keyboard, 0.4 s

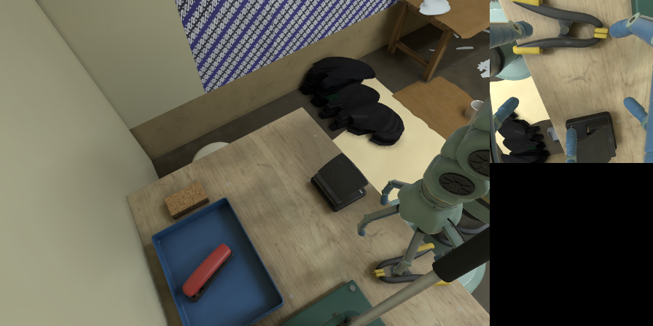R 246 662 213, -1 100 0, -75 0 66, 140, tips 0 -77 191, 72 -24 191, 45 62 191, -45 61 191, -73 -24 191. Camera 774, -11 84 53, 99 13 0

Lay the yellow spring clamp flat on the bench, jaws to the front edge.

> d25 f29 s42 e17
